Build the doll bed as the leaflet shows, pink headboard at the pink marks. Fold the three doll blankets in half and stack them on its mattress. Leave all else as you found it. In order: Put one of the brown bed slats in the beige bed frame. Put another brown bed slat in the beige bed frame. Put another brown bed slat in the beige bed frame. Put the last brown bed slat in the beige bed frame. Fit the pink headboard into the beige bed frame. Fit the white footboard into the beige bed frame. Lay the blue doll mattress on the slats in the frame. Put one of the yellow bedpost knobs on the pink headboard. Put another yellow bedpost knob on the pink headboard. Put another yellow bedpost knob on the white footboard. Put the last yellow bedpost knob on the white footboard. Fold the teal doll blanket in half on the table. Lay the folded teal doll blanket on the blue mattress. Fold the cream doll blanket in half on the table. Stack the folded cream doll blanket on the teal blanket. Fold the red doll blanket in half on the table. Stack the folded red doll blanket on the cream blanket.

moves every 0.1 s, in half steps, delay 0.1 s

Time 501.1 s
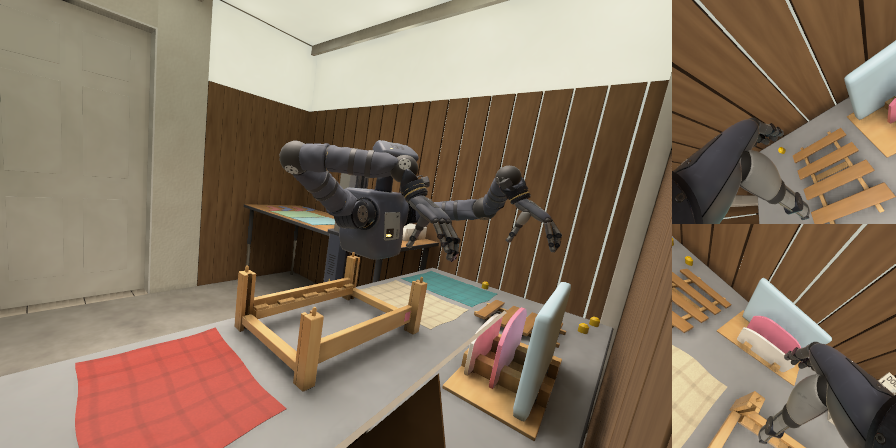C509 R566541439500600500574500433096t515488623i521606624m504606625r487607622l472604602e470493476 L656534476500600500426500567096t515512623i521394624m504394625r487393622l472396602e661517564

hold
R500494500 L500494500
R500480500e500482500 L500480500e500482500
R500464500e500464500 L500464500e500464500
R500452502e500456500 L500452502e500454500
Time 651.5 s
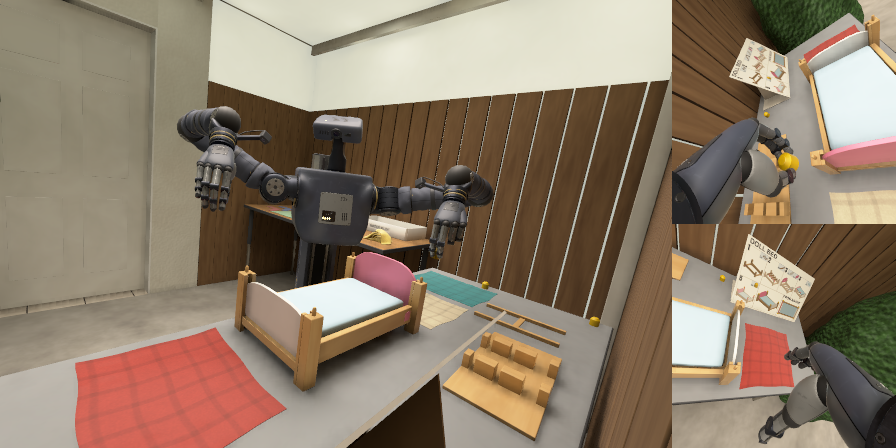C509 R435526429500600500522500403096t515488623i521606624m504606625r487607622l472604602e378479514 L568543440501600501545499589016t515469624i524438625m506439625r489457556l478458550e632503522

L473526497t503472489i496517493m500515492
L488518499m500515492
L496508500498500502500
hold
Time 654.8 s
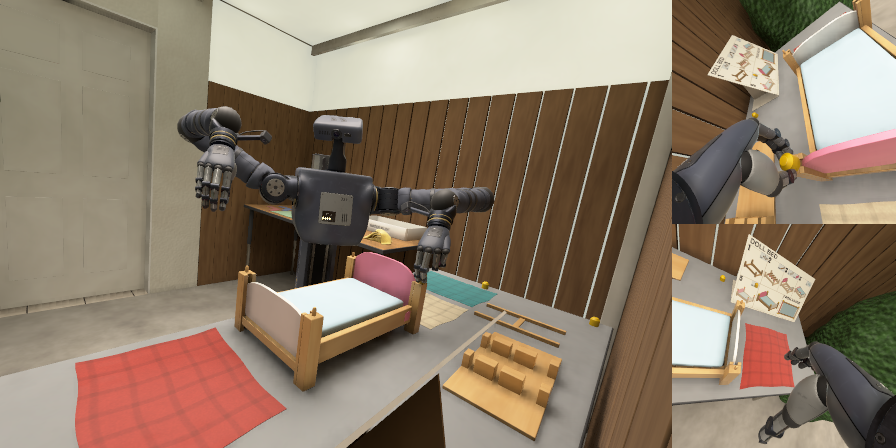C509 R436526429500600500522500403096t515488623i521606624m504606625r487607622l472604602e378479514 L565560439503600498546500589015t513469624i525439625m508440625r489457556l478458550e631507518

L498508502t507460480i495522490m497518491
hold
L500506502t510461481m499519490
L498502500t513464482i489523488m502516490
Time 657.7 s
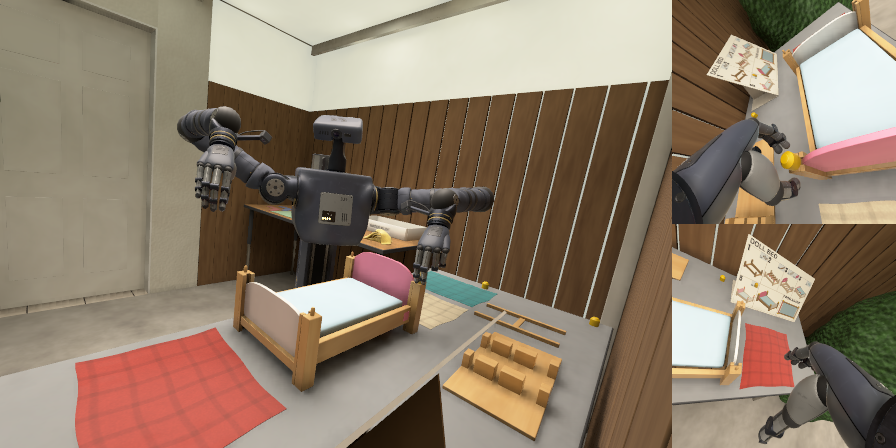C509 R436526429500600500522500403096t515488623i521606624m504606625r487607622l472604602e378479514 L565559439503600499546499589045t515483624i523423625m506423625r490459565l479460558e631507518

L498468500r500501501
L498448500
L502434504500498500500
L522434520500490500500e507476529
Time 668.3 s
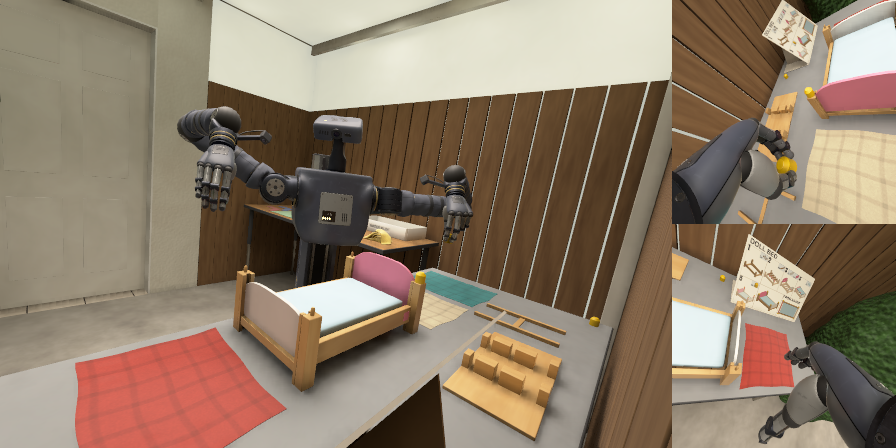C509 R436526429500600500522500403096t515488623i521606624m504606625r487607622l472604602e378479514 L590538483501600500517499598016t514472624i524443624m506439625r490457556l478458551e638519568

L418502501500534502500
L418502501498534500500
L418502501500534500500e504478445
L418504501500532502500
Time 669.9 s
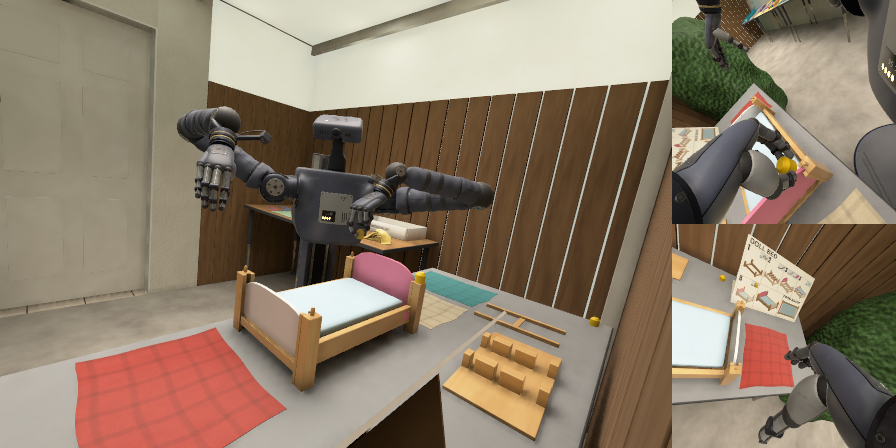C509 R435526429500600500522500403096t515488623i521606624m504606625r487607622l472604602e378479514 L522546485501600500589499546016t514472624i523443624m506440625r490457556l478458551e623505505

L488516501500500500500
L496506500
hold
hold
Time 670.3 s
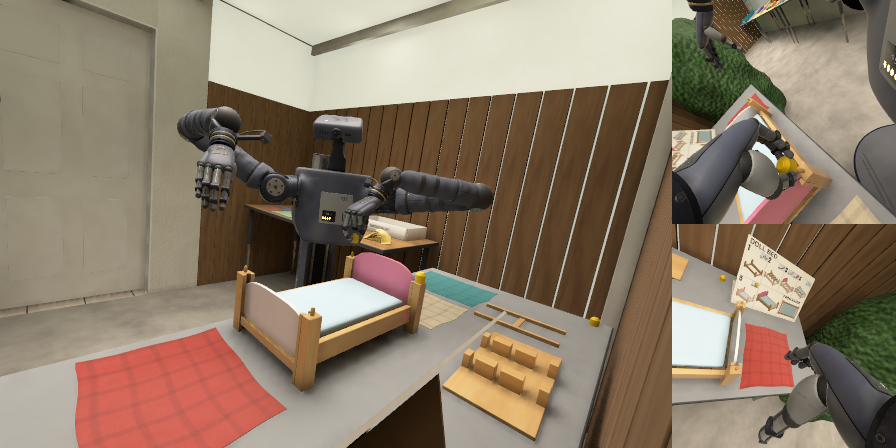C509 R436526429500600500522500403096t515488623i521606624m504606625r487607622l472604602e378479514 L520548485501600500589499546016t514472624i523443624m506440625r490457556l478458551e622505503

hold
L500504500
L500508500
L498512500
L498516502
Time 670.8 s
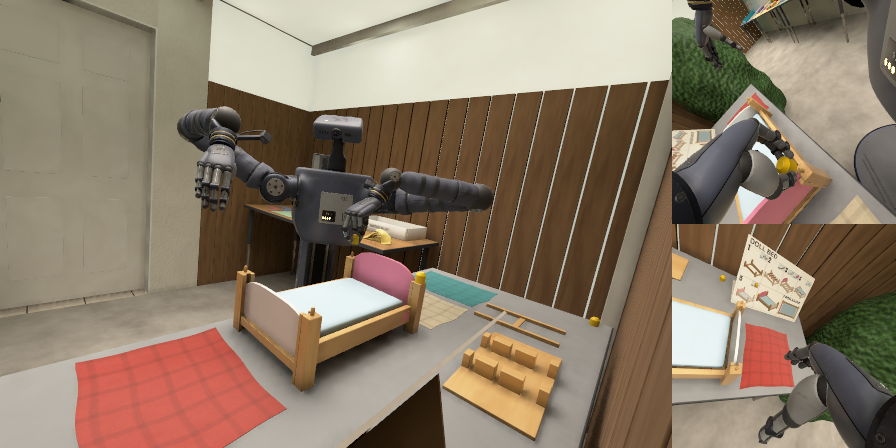C509 R436526429500600500522500403096t515488623i521606624m504606625r487607622l472604602e378479514 L520549485501600500589499546016t514472624i523443624m506440625r490457556l478458551e622506503

L498520502498500500500
L500522502
L500522502
L500522500
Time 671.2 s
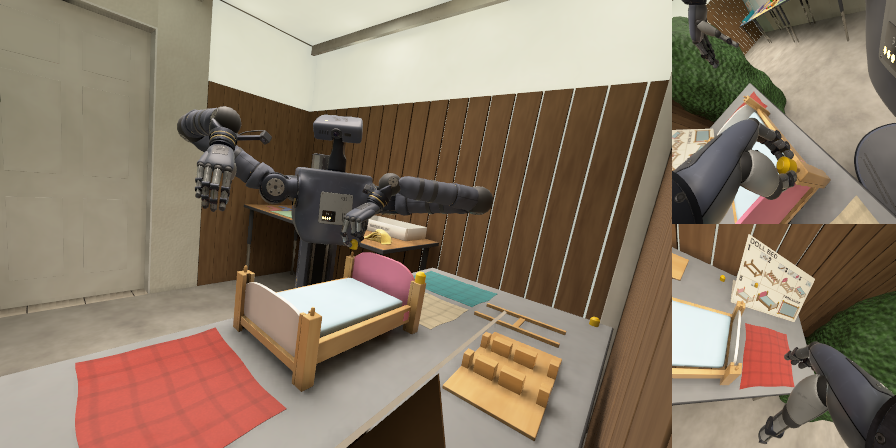C509 R436526429500600500522500403096t515488623i521606624m504606625r487607622l472604602e378479514 L520554485501600499589500546016t514472624i523443624m506440625r490457556l478458551e622509502

L500520500
L500516500
L500512500
L500508500
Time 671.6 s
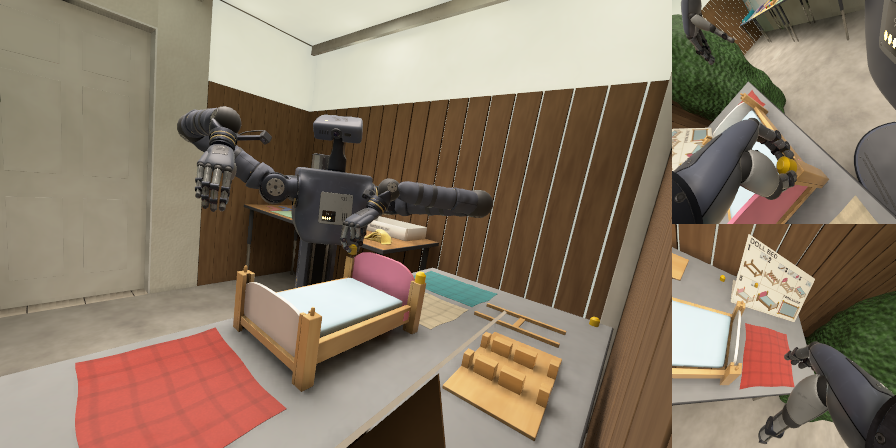C509 R436526429500600500522500403096t515488623i521606624m504606625r487607622l472604602e378479514 L520558485501600499589500546016t514472624i523443624m506440625r490457556l478458551e622511502

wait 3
L500500500
L500502500
L500506500
L500508500
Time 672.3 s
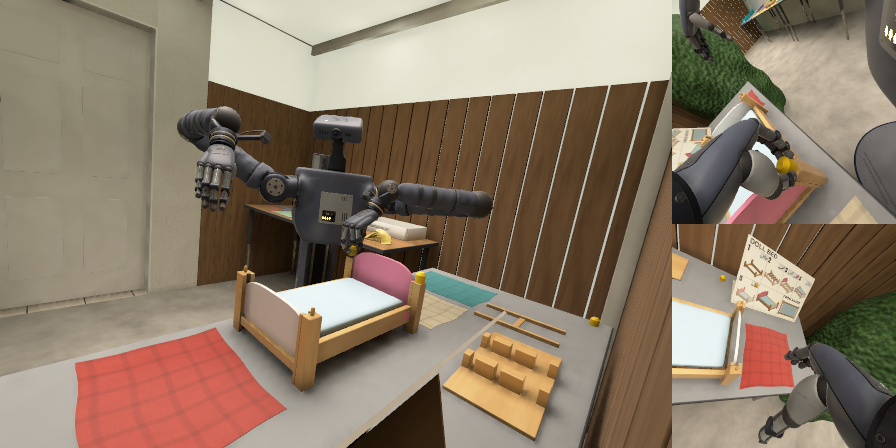C509 R436526429500600500522500403096t515488623i521606624m504606625r487607622l472604602e378479514 L520558485501600499589500546016t514472624i523443624m506440625r490457556l478458551e622512502

L500508500
L500508500
L500508500
L500510500t501484496i500502500m499512494
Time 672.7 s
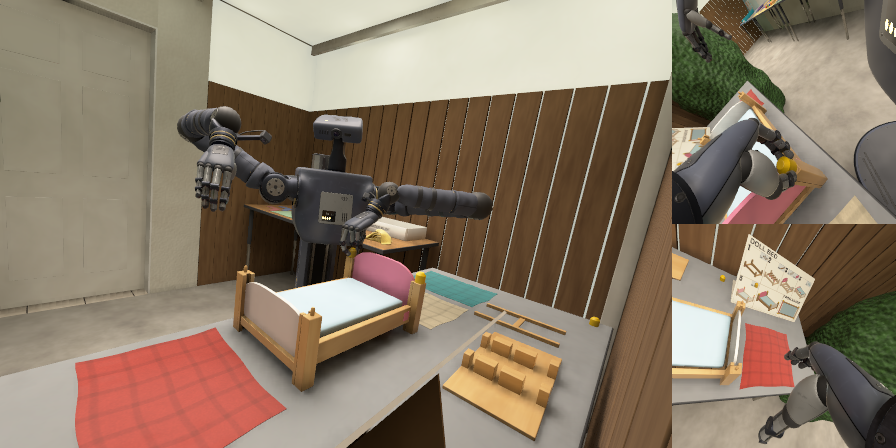C509 R436526429500600500522500403096t515488623i521606624m504606625r487607622l472604602e378479514 L520560485501600499589500546016t514473624i523443624m506440625r490457556l478458551e622513502

hold
L500510500
hold
hold
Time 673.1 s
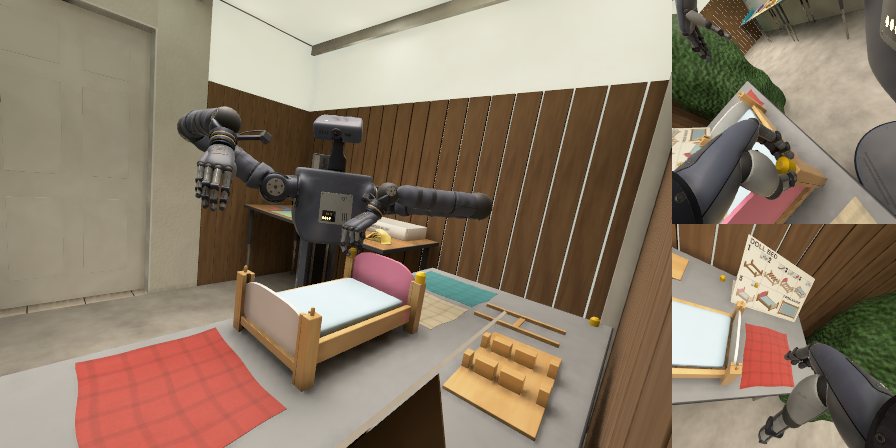C509 R436526429500600500522500403096t515488623i521606624m504606625r487607622l472604602e378479514 L520560485501600499589500546016t514473624i524444625m505441624r490457556l478458551e622513501

hold
L502506500
L502504500
L500500500
L500498500
L502496500
hold
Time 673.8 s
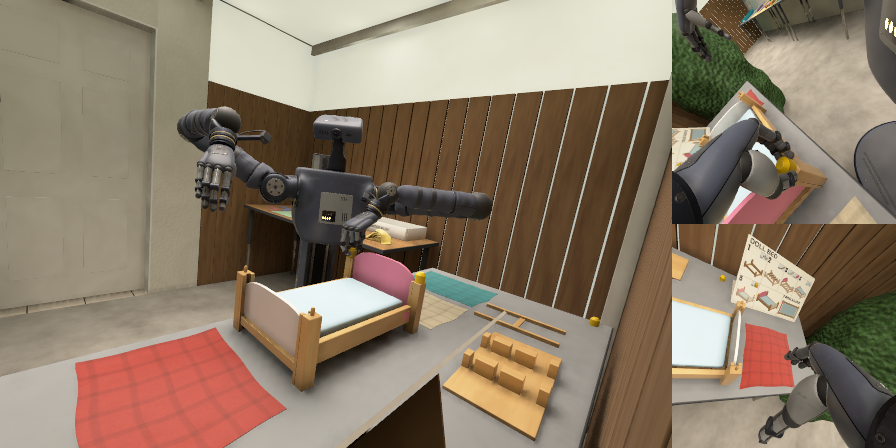C509 R436526429500600500522500403096t515488623i521606624m504606625r487607622l472604602e378479514 L520560485501600499589500546016t515473624i524443625m505441624r490457556l478458551e622513502

L500498500t499483495m500511495
hold
hold
L500494500
L500490502
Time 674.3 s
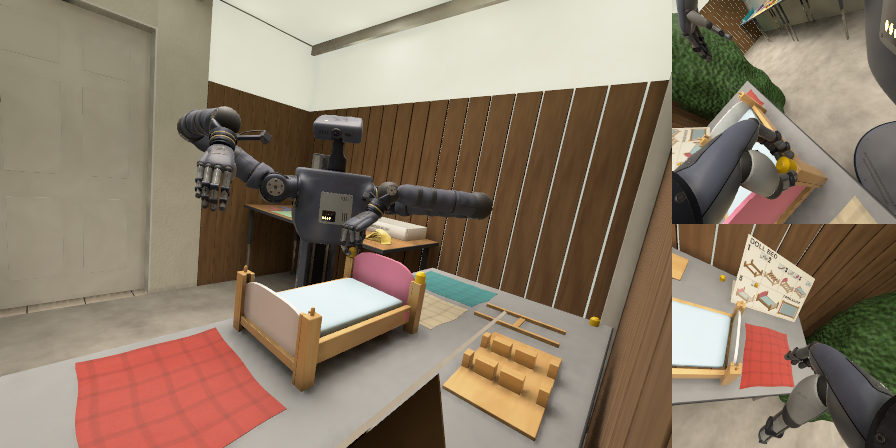C509 R436526429500600500522500403096t515488623i521606624m504606625r487607622l472604602e378479514 L520559485501600499589500546016t515472624i524443625m505440624r490457556l478458551e622512502

L500486502
L500486500
L500486498e498484502
L500490500t498484495
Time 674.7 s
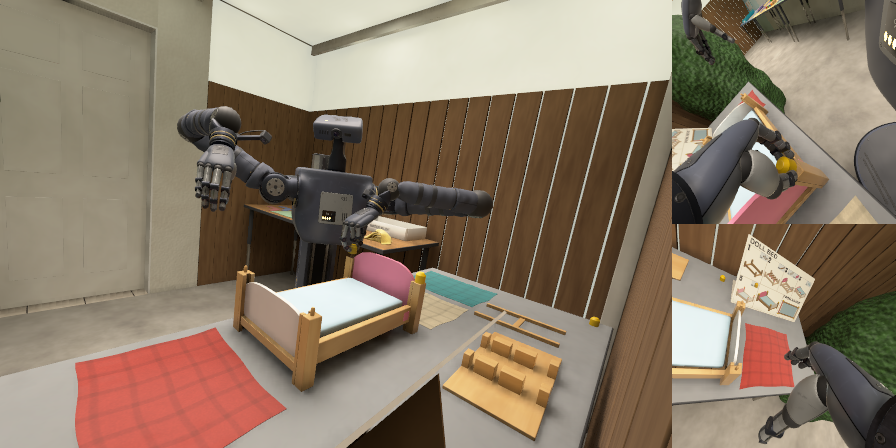C509 R436526429500600500522500403096t515488623i521606624m504606625r487607622l472604602e378479514 L520556485501600499589500546016t515472624i524443625m505440624r490457556l478458551e622510502

hold
hold
L500502500
L500506500
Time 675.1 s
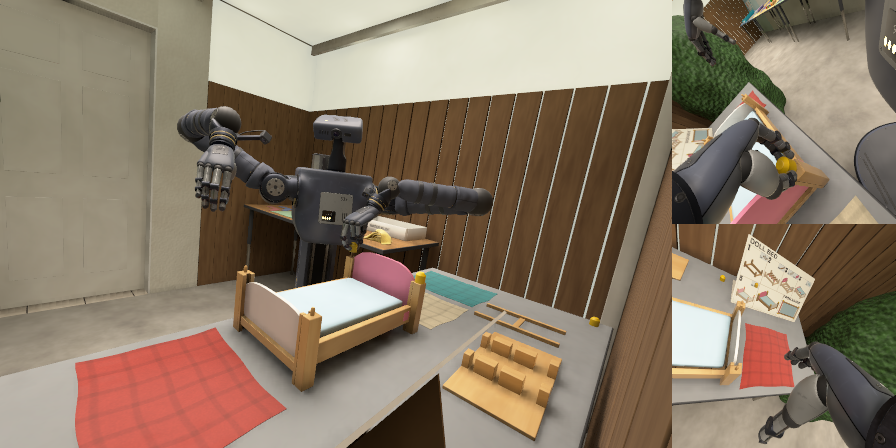C509 R436526429500600500522500403096t515488623i521606624m504606625r487607622l472604602e378479514 L520556485501600499589500546016t515472624i524443625m505440624r490457556l478458551e622509502

L500508500
L500510500
L500512500
L500512500
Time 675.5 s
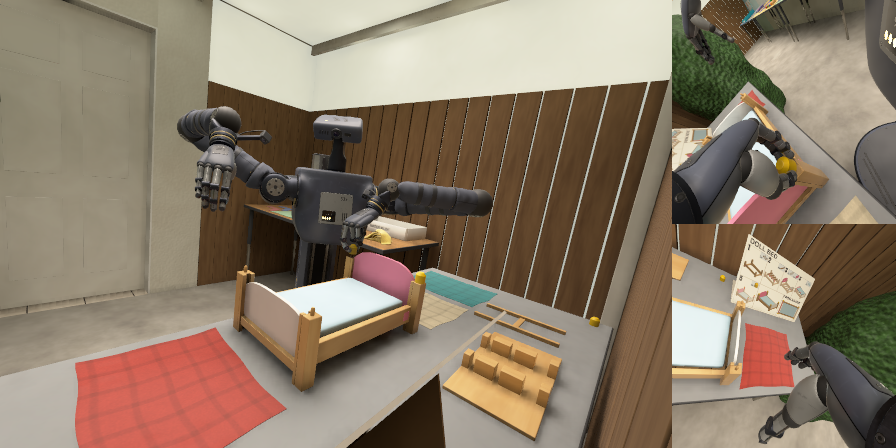C509 R436526429500600500522500403096t515488623i521606624m504606625r487607622l472604602e378479514 L520558485501600499589500546016t515472624i524443625m505440624r490457556l478458551e622511502

L500510500
L500508502
hold
L500504500
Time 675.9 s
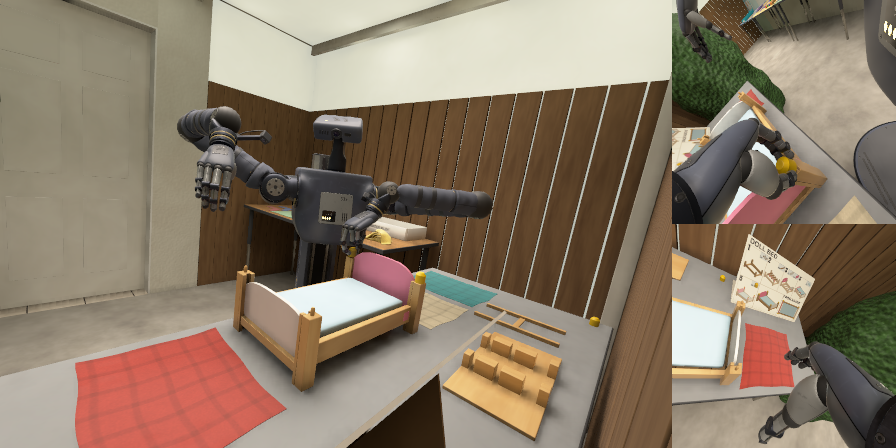C509 R436526429500600500522500403096t515488623i521606624m504606625r487607622l472604602e378479514 L520560485501600499589500546016t515472624i524443625m505440624r490457556l478458551e622512502

Lt497484495i499503499m501511496
hold
hold
Lt500475491i499506497m499515492
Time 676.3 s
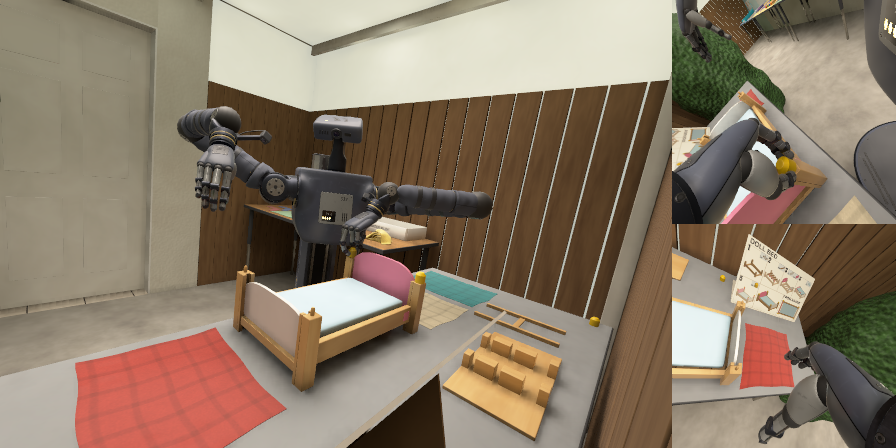C509 R436526429500600500522500403096t515488623i521606624m504606625r487607622l472604602e378479514 L520560485501600499589500546016t513473624i523444625m507440625r490457556l478458551e622512502

L500504500t502468487i498510495m498518490
Lt503468487i498509496m498519490
L500506500t503467486i498510496m499520490
L500508498i499510497
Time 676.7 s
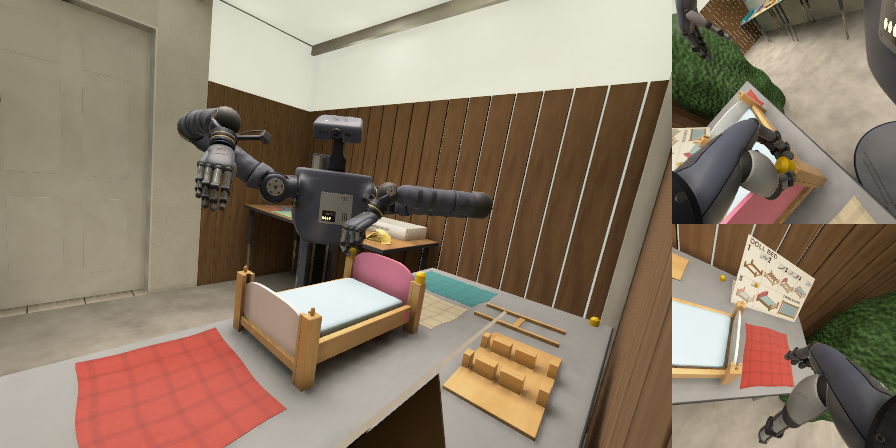C509 R436526429500600500522500403096t515488623i521606624m504606625r487607622l472604602e378479514 L520560485501600499589500546015t513471624i523444624m504440624r490457556l478458551e622512502

L502510498
L502512496i499506498m505520490
L502512496
L502514496
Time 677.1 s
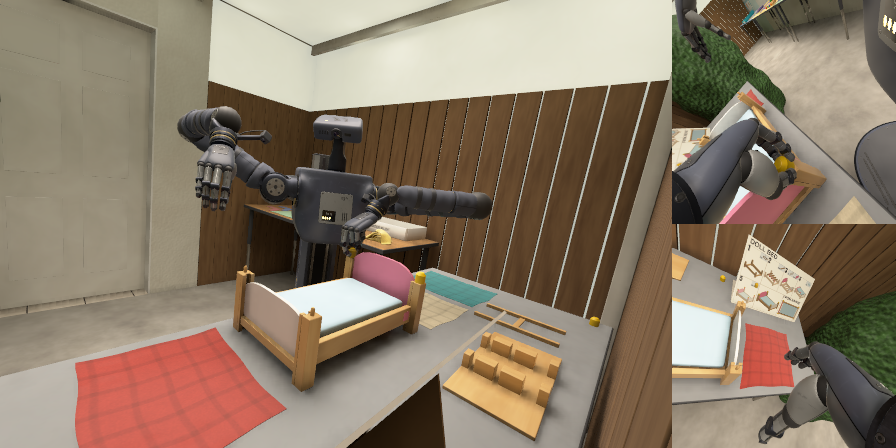C509 R436526429500600500522500403096t515488623i521606624m504606625r487607622l472604602e378479514 L520561485500600499589500546012t516470623i524448624m506439625r490457556l478458551e622513502

L500514498t499469487i498505498m499521490
hold
L502514498
Lm502523488
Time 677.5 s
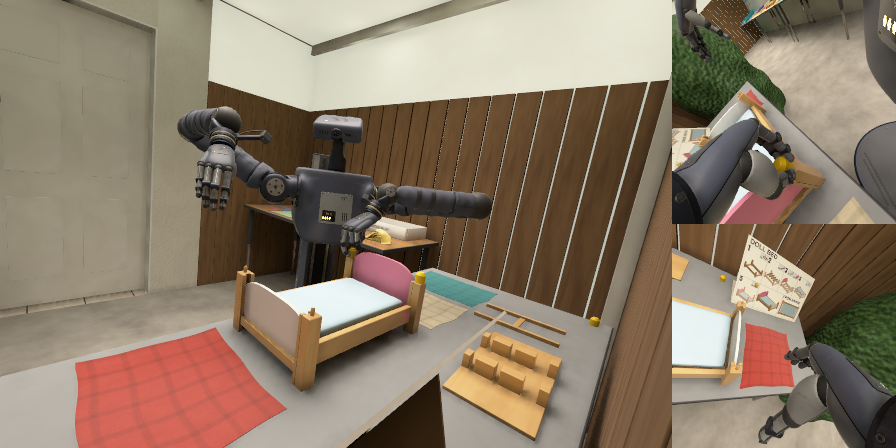C509 R436526429500600500522500403096t515488623i521606624m504606625r487607622l472604602e378479514 L520561486500600499589500546011t514470623i523449623m502440624r490457556l478458551e622513502

Lt500469487i499503499m503521489
hold
L502510496
L502508498t498469487i499504498m498521490
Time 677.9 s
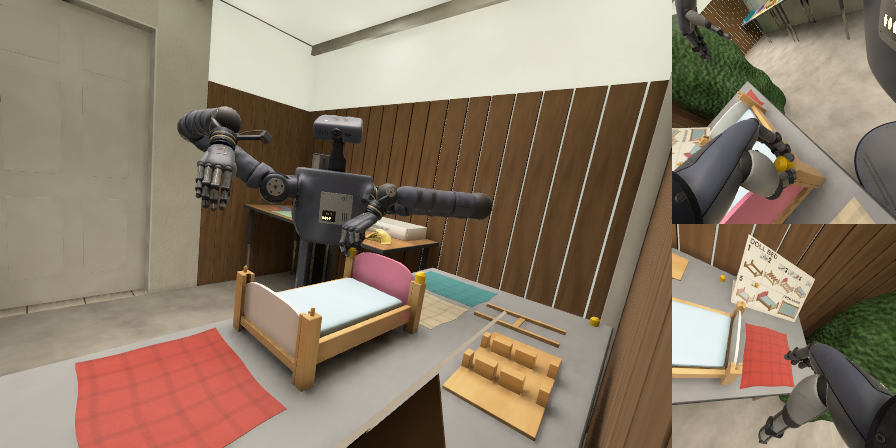C509 R436526429500600500522500403096t515488623i521606624m504606625r487607622l472604602e378479514 L520561485500600499589500546012t515470623i523448624m507439625r490457556l478458551e622513502

L502504496
L502500496
L501500494t501469487i500502499m494522489
L501498494
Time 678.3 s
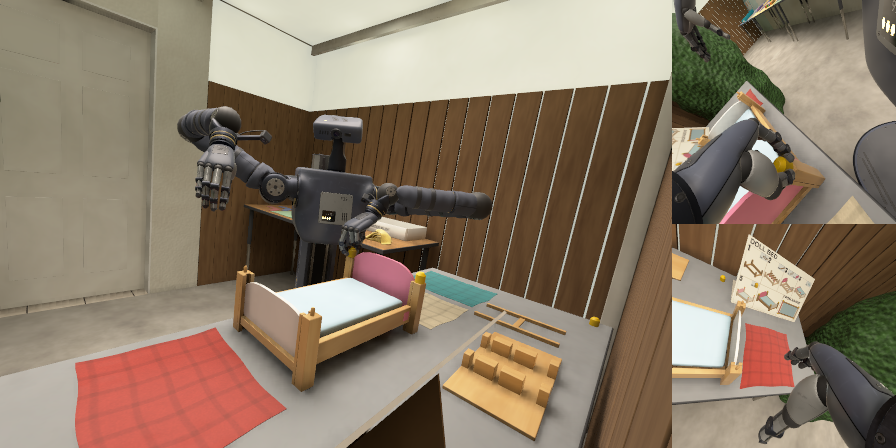C509 R436526429500600500522500403096t515488623i521606624m504606625r487607622l472604602e378479514 L520561486501600499589500546011t513469623i523449623m510439625r490457556l478458551e622513502

Lm495523487
Lt500471488m499525487
hold
Lt496473489m500525486
